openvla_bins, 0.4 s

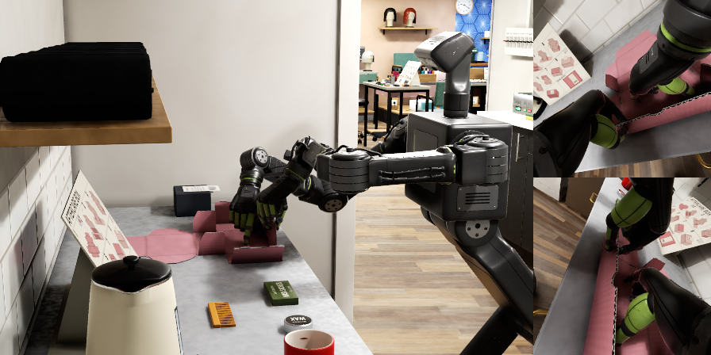R -45 161 2021, -3 98 19, -19 18 -96, 74, tips 14 -15 121, 15 104 124, 7 44 74, -10 40 66, -21 39 59. L 14 128 1941, 1 98 21, 93 -9 36, 0, tips 12 -36 122, 17 -53 123, 6 -44 63, -10 -41 57, -22 -41 52. Base. Camera 576, 0 -98 -20

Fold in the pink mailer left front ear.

128 128 128 128 128 128 156 128 128 128 128 128 128 128 128 128 128 128 128 128 128 128 128 128 128 128 128 128 2 125 139 132 126 118 131 128 128 128 127 126 127 128 128 128 128 128 128
